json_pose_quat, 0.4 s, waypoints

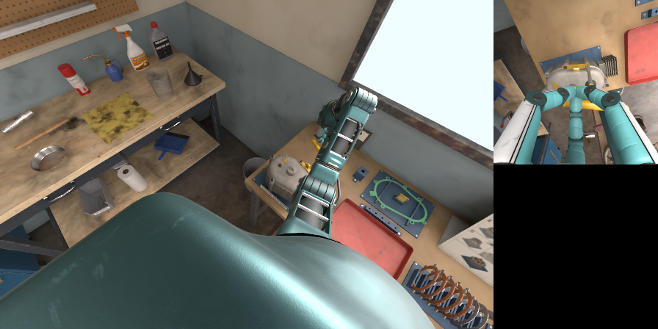R 609 188 310, 0 0 -100, -71 -71 0, 0, tips 0 -9 152, 7 4 153, -7 4 152. Base. Camera 77 49 900, 36 37 -86, 72 -69 0
{"arm": {"position": [0.609, 0.188, 0.310], "rotation": [0.000, -0.924, 0.383, 0.000], "gripper": 0.000, "thumb": [0.000, -0.009, 0.152], "index": [0.007, 0.004, 0.153], "middle": [-0.007, 0.004, 0.152]}, "base": [0.000, 0.000, 0.000]}

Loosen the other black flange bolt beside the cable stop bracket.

{"arm": {"position": [0.587, 0.152, 0.319], "rotation": [-0.002, -0.893, 0.450, 0.001], "gripper": 0.042, "thumb": [0.000, -0.029, 0.152], "index": [0.025, 0.014, 0.152], "middle": [-0.024, 0.014, 0.152]}}
